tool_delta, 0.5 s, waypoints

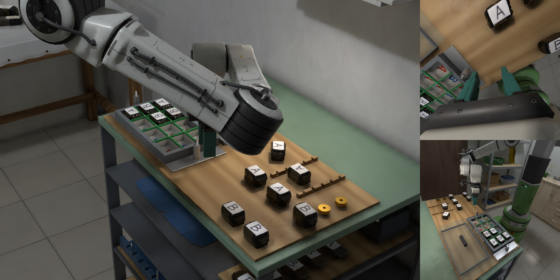R 0 767 1244, 0 100 0, 19 0 -98, 49. Base. Camera 871, 0 52 86, 100 -1 0

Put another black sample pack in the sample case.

R513583500500500569500 B500500500
